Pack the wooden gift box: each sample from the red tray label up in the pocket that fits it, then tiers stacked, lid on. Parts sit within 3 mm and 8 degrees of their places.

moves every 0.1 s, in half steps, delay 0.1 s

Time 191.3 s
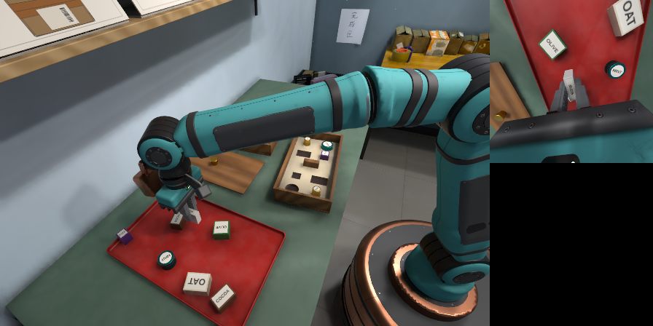C541 R459622344500600499458500409014

R544464617502498499500
R545478625
R547490626
R549494625501498502500
R549498625
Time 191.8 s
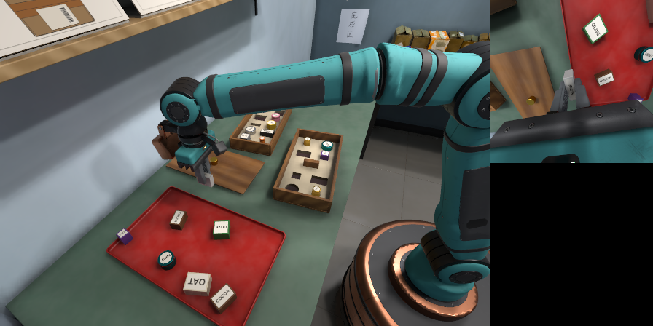C541 R468616370500600500459500409014

R548498625500498500500
R546498626502498499500
R545498625
R546498624502496499500
R548498623
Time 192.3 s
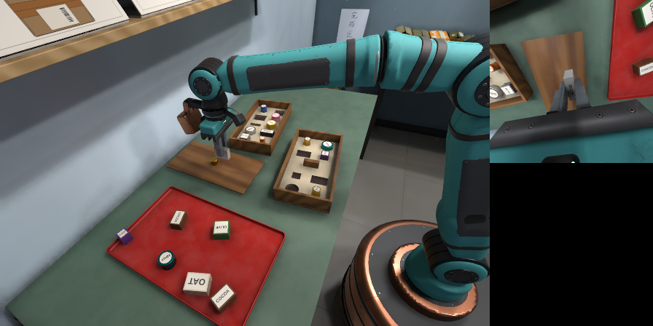C541 R478616397500600499460499408014

R547498623
R546498624502498499500
R546498624
R546498624
R547496623503498501500
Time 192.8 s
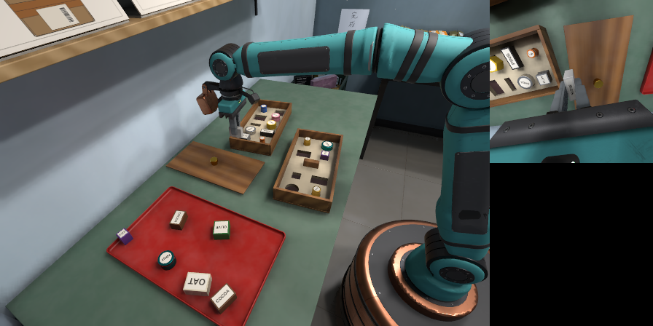C541 R488616425500600499462500408014

R547496623
R548498623500498500500
R546502619500498500500
R542512610
R536518595
